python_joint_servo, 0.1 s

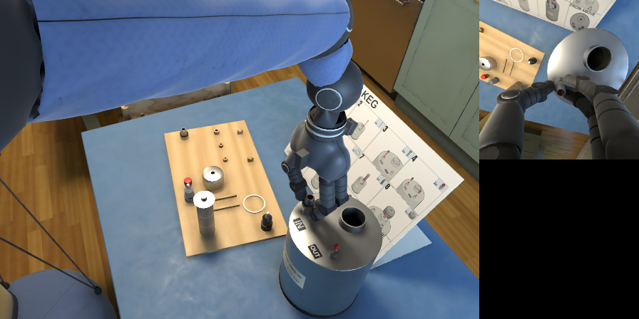R joints 119 29 -131 89 -64 25 -149, 867 -247 256, 0 0 -100, 44 -90 0, 14, tips 0 -19 176, 15 16 178, -15 17 178. Torso joints 785. Base. Camera 651 -658 845, 13 67 -73, 98 -19 0
arm.servo_j([2.073, 0.505, -2.285, 1.559, -1.122, 0.434, -2.602])
arm.gripper.move(0.014)
arm.move_thumb(0.000, -0.019, 0.176)
arm.move_index(0.015, 0.016, 0.178)
arm.move_middle(-0.015, 0.017, 0.178)
torso.move(0.785)
base.move(0.000, 0.000, 0.000)

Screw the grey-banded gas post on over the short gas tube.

arm.servo_j([2.069, 0.506, -2.286, 1.559, -1.120, 0.431, -2.602])
arm.gripper.move(0.001)
arm.move_thumb(0.000, -0.009, 0.172)
arm.move_index(0.015, 0.009, 0.175)
arm.move_middle(-0.015, 0.008, 0.174)
